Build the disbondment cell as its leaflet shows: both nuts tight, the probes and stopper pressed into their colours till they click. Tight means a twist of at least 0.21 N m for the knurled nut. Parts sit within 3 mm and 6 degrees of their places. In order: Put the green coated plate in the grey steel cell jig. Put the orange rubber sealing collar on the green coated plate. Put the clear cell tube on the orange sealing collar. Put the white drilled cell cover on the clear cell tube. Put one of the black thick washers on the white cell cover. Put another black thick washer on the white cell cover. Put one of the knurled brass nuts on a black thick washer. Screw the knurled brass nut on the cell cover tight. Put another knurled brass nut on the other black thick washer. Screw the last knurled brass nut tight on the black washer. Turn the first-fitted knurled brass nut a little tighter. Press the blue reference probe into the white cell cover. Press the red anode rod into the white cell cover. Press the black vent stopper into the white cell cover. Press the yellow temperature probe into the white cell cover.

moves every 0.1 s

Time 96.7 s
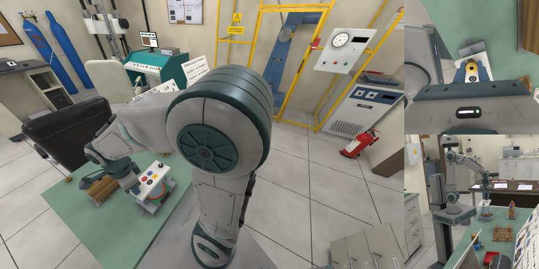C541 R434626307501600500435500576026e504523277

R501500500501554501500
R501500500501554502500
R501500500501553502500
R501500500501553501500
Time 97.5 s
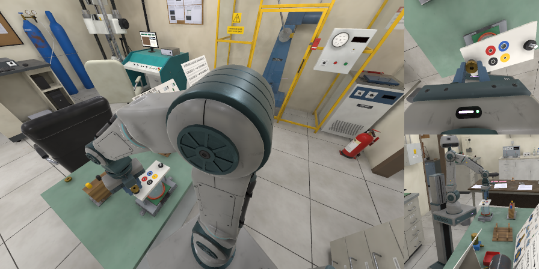C541 R434626308500600500576500565026e504523277

R501500499500554500500
R501500499500553501500
R501500499501553501500
R501500499501553501500
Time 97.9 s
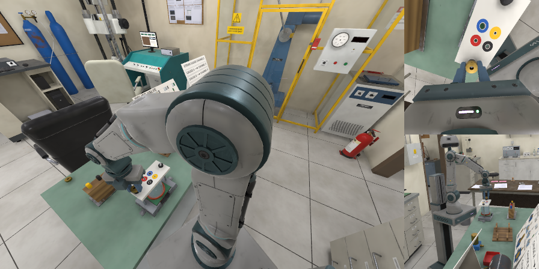C541 R434626308500600500600500492026e504523277

R500500499500553501500
R500500499500553501500
R500500499500553501500
R500500499500553501500
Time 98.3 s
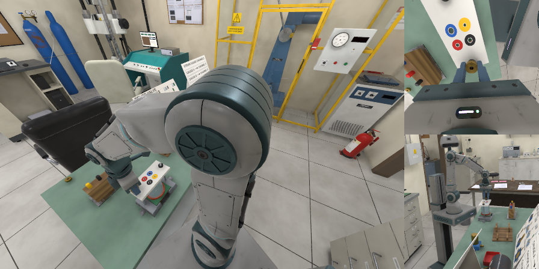C541 R434626308501600500565500424026e503523277

R500500499501554501500
R500500499501554501500
R500500500501550501500
R500500500501531501500
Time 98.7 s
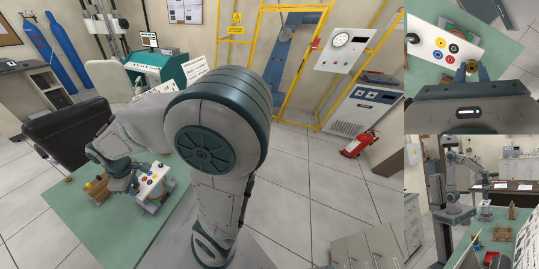C541 R434626307501600500493500400026e503523277

R500500500501511501500
hold
hold
R500500500501500501514
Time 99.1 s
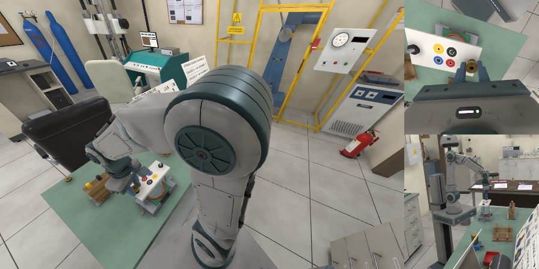C541 R434626308501600500484500401026e503523277

hold
hold
hold
R500500500500488500500
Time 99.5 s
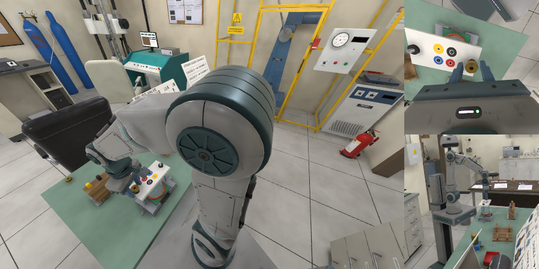C541 R434626308500600500484500401040e504523277

R500500500500468499500
R500500500500453499500
R500500500500447500500
R500500500500447500500
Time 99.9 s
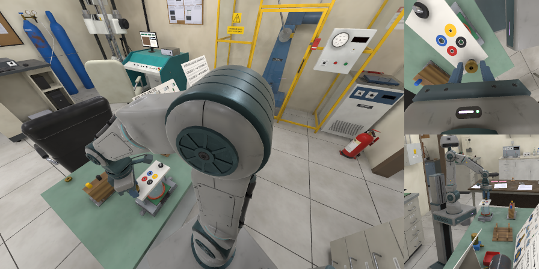C541 R434626307500600500551500414040e504523277

R500500500500447499500
R500500500500447499500
R500500500500447500500
R501500500500447500500
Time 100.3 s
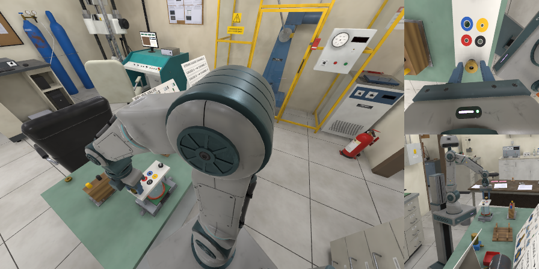C541 R434626307500600501597501475040e504523277

R500500500500447499500
R500500500500447499500
R500500500500447499500
R500500500500447499500
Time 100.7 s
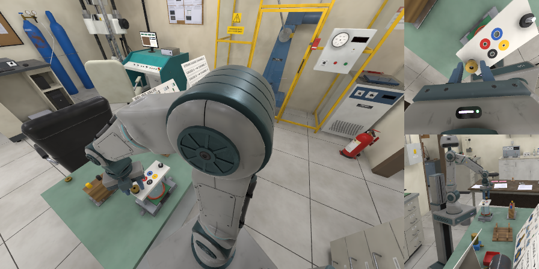C541 R434626307500600501591500542040e504523277

R500500500500447499500
R500500500500446499500
R500499500500446499500
R500499501500447499500
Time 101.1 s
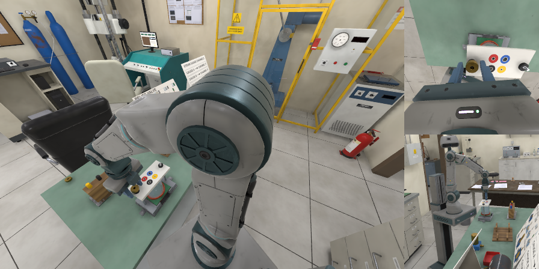C541 R434626307500600501534499594040e504523277

R500500501500447500500
R501500500500447500500
R501500500500447499500
R500500500500447499500
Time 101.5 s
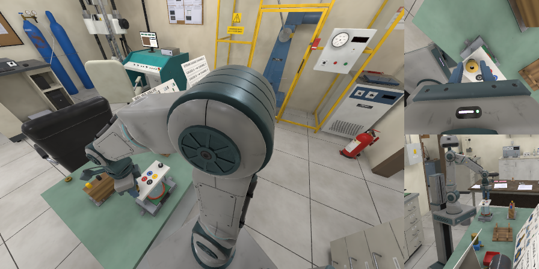C541 R434626308500600501458499591040e504523277

R499500500500447499500
R500500500500447499500
R500500500500447499500
R500500500500447500500
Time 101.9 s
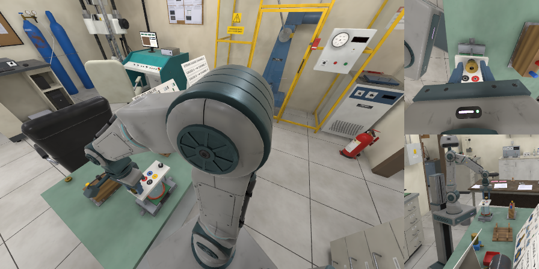C541 R434626307500600501403500525040e504523277

R500500500500447500500
R501500500500447499500
R500500500500447499500
R500500500500458500500
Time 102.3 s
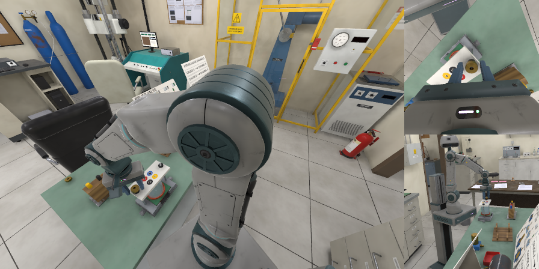C541 R434626307500600501413500450040e504523277

R500500500500479500500
hold
hold
hold
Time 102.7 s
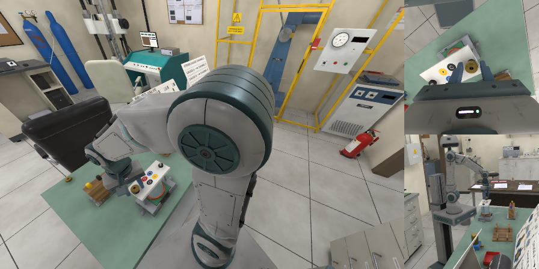C541 R434626307500600501419501442040e504523277

R501500500500500500460
hold
hold
hold
R500500500500512500500
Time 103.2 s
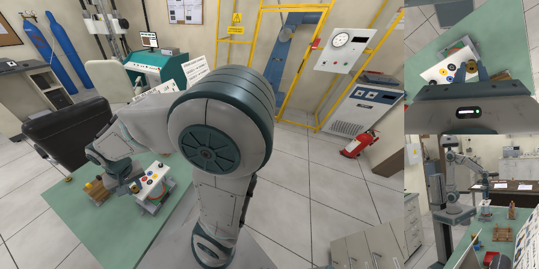C541 R434626307500600501419501442026e504523277

R500500500500533501500
R500500501500548501500
R500500501500553501500
R500500501500553501500
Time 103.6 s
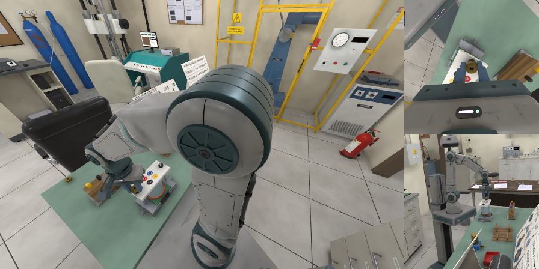C541 R434626308500600501400500499026e504523277

R500500501500553501500
R501500501500553501500
R501500501501553502500
R501500501501553502500
